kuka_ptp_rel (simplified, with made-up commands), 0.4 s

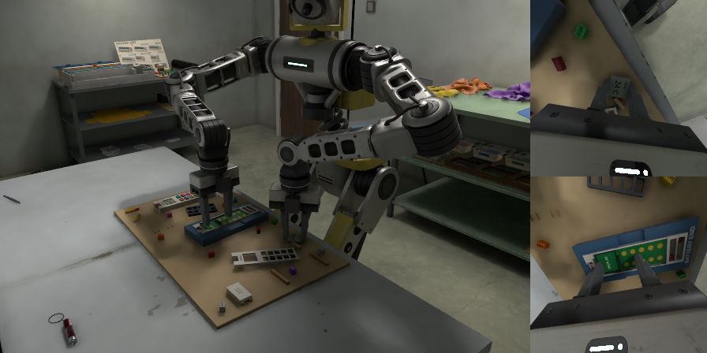R joints 78 4 -97 81 -101 80 -14, 417 49 765, 0 0 -100, -100 -4 0, 54. L joints 73 58 -104 128 -116 74 -66, 303 205 739, 0 0 -100, -63 77 0, 31. Torso joints 338. Base. Camera 895 872 1250, -56 -74 -38, -79 61 -2

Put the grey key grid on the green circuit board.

R: PTP_REL {A1 2.75, A2 8.24, A3 -0.47, A4 9.88, A5 1.38, A6 0.14, A7 -21.45}
L: PTP_REL {A1 0.04, A2 -1.54, A3 0.39, A4 0.11, A5 0.17, A6 0.80, A7 1.46}
L: GRIP(20.8)
